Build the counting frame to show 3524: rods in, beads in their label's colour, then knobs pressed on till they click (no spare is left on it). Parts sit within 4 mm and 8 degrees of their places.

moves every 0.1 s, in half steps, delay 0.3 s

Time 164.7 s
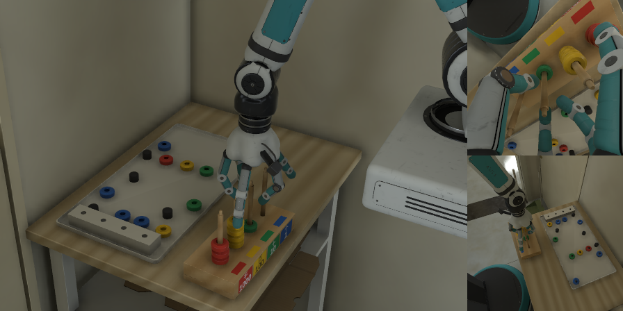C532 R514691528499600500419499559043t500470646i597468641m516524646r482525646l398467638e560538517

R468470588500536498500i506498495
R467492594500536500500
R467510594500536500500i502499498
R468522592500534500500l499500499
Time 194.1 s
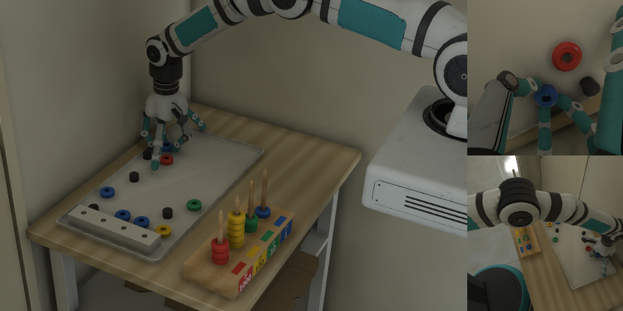C532 R467724615500600500411500546027t500480645i607465635m514518646r486517645l394465635e534605562

R525456467l506502504
R541446446m490489493l507502504
R551444431
R556446426500502500500
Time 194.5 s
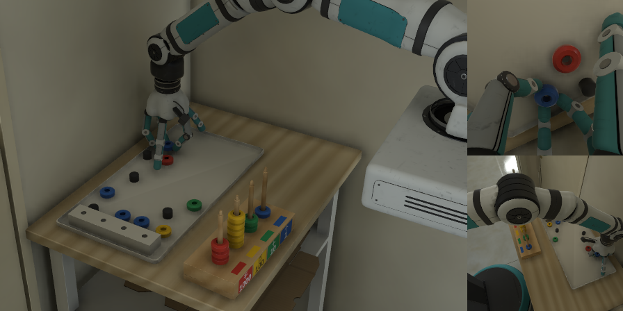C532 R468720613500600500411500546027t500480645i600467640m514518646r486517645l401468640e534596560

R558448424i499501500r510492495l504501502
R561448422
R561450420i498501501l504501502
R561452422498502498500t500512494i495502503m489489492r510492494
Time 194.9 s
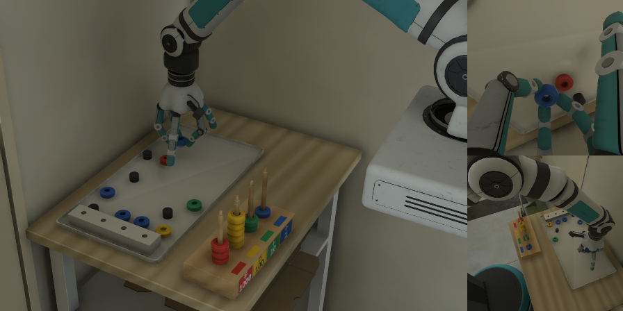C532 R479709598499600501412499547027t500480645i600467640m514518646r486517645l407469643e540573553

R561452422i494502504
R559452420
R561454420498502500500
R561454420
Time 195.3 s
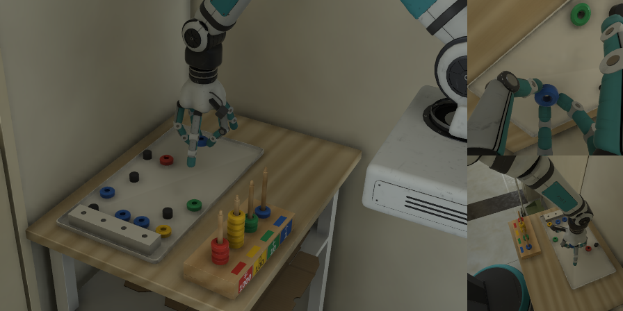C532 R492698581500600501412499548027t500480645i596469642m514518646r487517646l411470645e548555543

R561456422
R561456420i501500499m488490492r510493494
R561458422
R559462422
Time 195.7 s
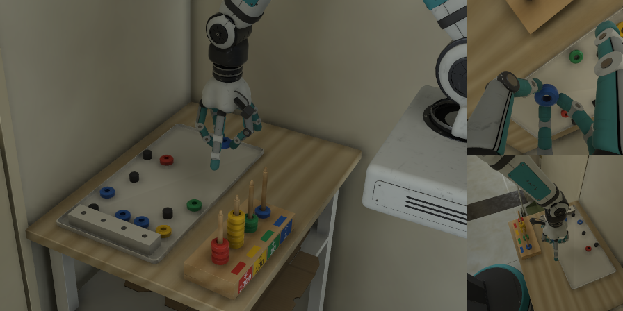C532 R503690565499600500413499549027t500480645i593470644m514518646r487517646l411471645e556545534

R553470429498502500500i498500501
R545480444
R529490466
R512498486
